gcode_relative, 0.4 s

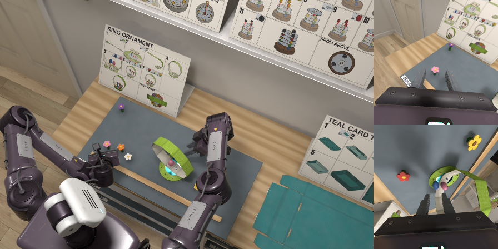R 586 -36 903, -30 56 -77, -95 -19 23, 30. L 423 258 938, 63 52 -57, 64 -77 0, 50. Base. Camera -43 -370 2398, 43 23 -87, 46 -89 -1

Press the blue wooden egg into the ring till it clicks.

T1 G91 G1 X-8.1 Y23.6 Z-30.0 A0.9 B2.4 C-1.7 S29.9
T2 G91 G1 X-0.4 Y0.1 Z0.1
